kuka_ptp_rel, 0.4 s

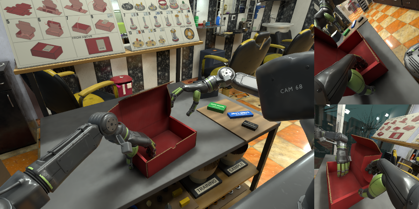R joints 89 55 -77 90 137 -50 -26, 516 -125 994, -9 59 -80, 57 69 45, 59, tips 15 9 124, 21 85 125, 3 82 125, -13 85 122, -28 87 109. L joints 91 44 -85 102 108 -63 -29, 451 87 878, 0 2 -100, -11 99 2, 70, tips 15 -4 124, 21 -88 125, 4 -89 125, -13 -90 122, -27 -91 109. Torso joints 280. Base. Camera 11 252 1366, 77 -41 -49, -49 -87 -3

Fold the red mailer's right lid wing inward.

R: PTP_REL {A1 -2.36, A2 0.08, A3 4.27, A4 -12.10, A5 3.60, A6 -11.60, A7 -8.50}
R: GRIP(96.0)
R: SET_thumb({thumb_x 0.1, thumb_y -19.2, thumb_z -0.7})
R: SET_index({index_x 0.0, index_y 22.0, index_z -1.5})
R: SET_middle({middle_x -1.1, middle_y 18.4, middle_z 0.3})
R: SET_ring({ring_x 0.2, ring_y 18.6, ring_z 0.6})
R: SET_little({little_x 0.0, little_y 15.7, little_z -6.0})
L: GRIP(27.4)
L: SET_thumb({thumb_x 2.3, thumb_y -30.7, thumb_z -3.3})
L: SET_index({index_x -0.7, index_y 15.9, index_z 0.6})
L: SET_middle({middle_x 0.7, middle_y 7.0, middle_z -1.3})
L: SET_ring({ring_x 0.0, ring_y 4.4, ring_z 0.1})
L: SET_little({little_x 0.0, little_y 3.0, little_z 1.0})
